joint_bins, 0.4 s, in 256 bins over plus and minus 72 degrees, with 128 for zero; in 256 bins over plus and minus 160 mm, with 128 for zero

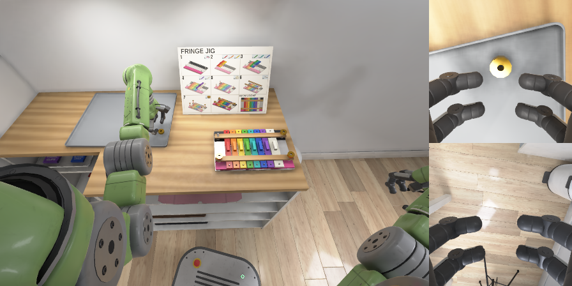R joints 40 -5 96 24 117 152 52, 422 -485 118, 0 0 -100, 91 42 -1, 34, tips 18 -25 130, 18 24 130, -18 24 130, -18 -25 131. L joints 22 19 63 20 45 -128 22, 573 403 41, 0 1 -100, -100 2 0, 35, tips 18 25 131, 18 -25 131, -18 -25 131, -18 24 130. Torso joints 623. Base. Camera 105 17 660, 58 14 -81, 24 -97 0

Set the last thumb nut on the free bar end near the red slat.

128 128 128 128 128 128 128 68 128 128 128 128 128 128 128 128 128 128 128 128 128 128 126 129 127 131 126 70 128 128 128 128 128 128 128 128 128 128 128 128 128 128 128 128
